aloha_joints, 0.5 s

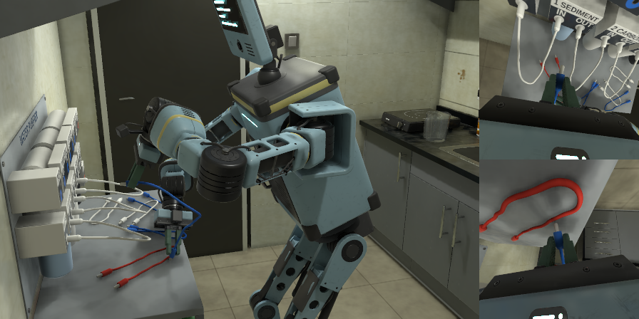R joints 71 28 -81 107 55 -46 154, 407 53 815, 13 69 -72, -96 -9 -26, 16. L joints 111 38 -75 117 71 -90 79, 509 119 1072, 45 -13 -89, 0 -99 14, 14. Torso joints 446. Base. Camera 528 1376 1532, -23 -92 -31, -97 25 -1
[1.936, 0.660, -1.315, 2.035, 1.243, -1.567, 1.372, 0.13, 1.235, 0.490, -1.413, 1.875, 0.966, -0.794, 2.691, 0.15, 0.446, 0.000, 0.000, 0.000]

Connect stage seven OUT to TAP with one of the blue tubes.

[1.935, 0.667, -1.310, 2.028, 1.253, -1.564, 1.362, 0.00, 1.244, 0.492, -1.405, 1.891, 0.970, -0.810, 2.701, 0.00, 0.446, 0.000, 0.000, 0.000]
